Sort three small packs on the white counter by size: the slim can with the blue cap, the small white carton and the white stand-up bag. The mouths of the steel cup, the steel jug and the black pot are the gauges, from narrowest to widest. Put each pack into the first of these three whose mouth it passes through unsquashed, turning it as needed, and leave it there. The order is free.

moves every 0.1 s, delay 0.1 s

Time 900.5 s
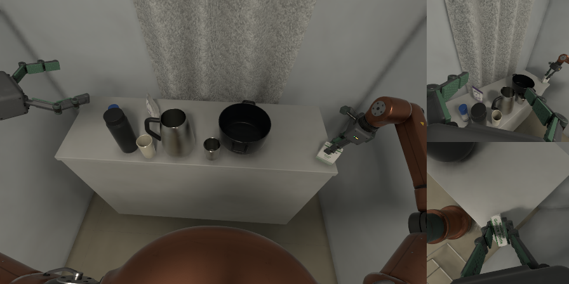C555 R617689379480597514555500583025e638644285 L404598369562531572571516431138e350645269

hold
hold
hold
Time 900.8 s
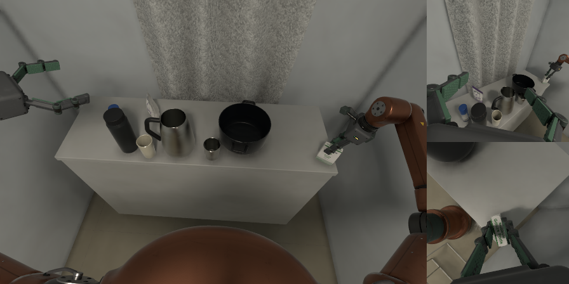C555 R617689379480597514555499583025e638644285 L404598369562531572571516431138e350645269

R494484501499501500500
R486469502
R471455505499503500500
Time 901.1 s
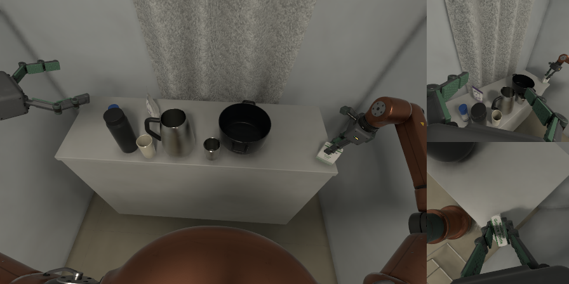C555 R617689379480597514556500583025e638644285 L404598369562531572571516431138e350645269

R457452505500505500500
R447453507500507501500
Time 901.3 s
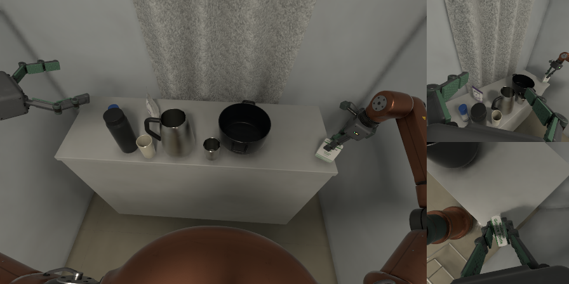C555 R614682380480597514557500582025e637641288 L404598369562531572571516431138e350645269

R442454507500508501500e488483524
R440455508500509501500e486479527
